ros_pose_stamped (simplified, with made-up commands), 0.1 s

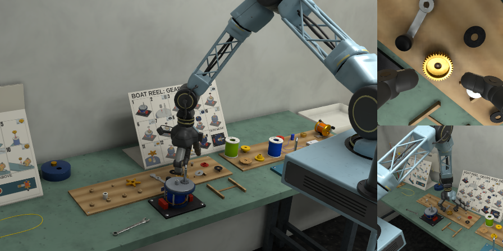R 724 65 51, -1 1 -100, 58 -82 -1, 53, tips 0 -39 161, 30 124 157, 0 37 164, -30 125 157. Base. Camera -475 1153 926, 68 -62 -40, -65 -75 7
pose: {position: {x: 0.7242, y: 0.0649, z: 0.0507}, orientation: {x: -0.953, y: -0.302, z: 0.003, w: 0.004}}
gripper: {position: 0.0528}
thumb: {thumb_x: 0.0000, thumb_y: -0.0393, thumb_z: 0.1614}
index: {index_x: 0.0303, index_y: 0.1245, index_z: 0.1567}
middle: {middle_x: 0.0000, middle_y: 0.0367, middle_z: 0.1636}
ring: {ring_x: -0.0303, ring_y: 0.1245, ring_z: 0.1572}
base: {forward: 0.0000, left: 0.0000, turn_left: 0.000}

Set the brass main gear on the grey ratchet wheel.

pose: {position: {x: 0.7243, y: 0.0650, z: 0.0385}, orientation: {x: -0.953, y: -0.303, z: 0.000, w: 0.003}}
gripper: {position: 0.0526}
thumb: {thumb_x: 0.0000, thumb_y: -0.0386, thumb_z: 0.1606}
index: {index_x: 0.0303, index_y: 0.1246, index_z: 0.1567}
middle: {middle_x: 0.0000, middle_y: 0.0374, middle_z: 0.1639}
ring: {ring_x: -0.0303, ring_y: 0.1246, ring_z: 0.1575}
base: {forward: -0.0001, left: 0.0000, turn_left: 0.000}
